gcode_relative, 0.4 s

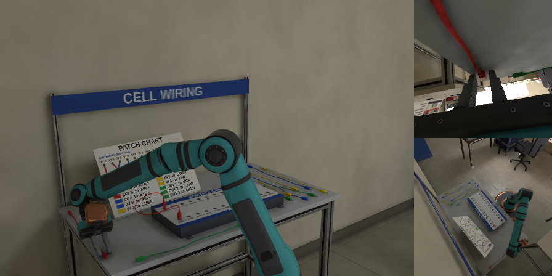R 488 469 16, -77 3 -64, -4 -100 0, 23. Camera -681 878 694, 79 -57 -24, -59 -81 -2

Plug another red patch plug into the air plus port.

G91 G1 X0.8 Y-0.2 Z0.6 A0.0 B0.0 C0.0 S0.0
